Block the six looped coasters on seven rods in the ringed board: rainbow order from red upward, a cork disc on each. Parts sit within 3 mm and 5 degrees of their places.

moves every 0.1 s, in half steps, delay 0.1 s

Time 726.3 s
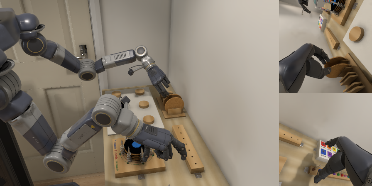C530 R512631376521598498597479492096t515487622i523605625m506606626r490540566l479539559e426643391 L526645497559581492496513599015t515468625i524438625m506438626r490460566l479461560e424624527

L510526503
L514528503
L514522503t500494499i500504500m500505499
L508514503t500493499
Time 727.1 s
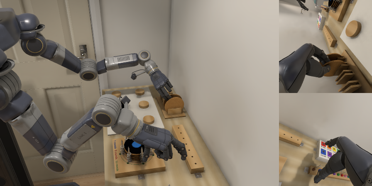C530 R512631376521598498597479492096t515487622i523605625m506606626r490540566l479539559e426643391 L529652498559581491496514599003t515462625i524444626m506444625r490460566l479461560e426623525

Lt500496498i499502499m500502499r500500499
Lt501491496i499503498m500503498r500500497l501500497
Lt501490497
Lt501492498m500504499r500500497
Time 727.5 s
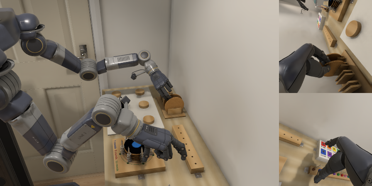C530 R512631376521598498597479492096t515487622i523605625m506606626r490540566l479539559e426643391 L529652498558581491496514599002t515461624i524445625m506445625r490460564l479461558e426623525

Lr500500497l501500497
Lr500500497
Lm499504498r500500497l500500498
L498496500r500500497l500500498
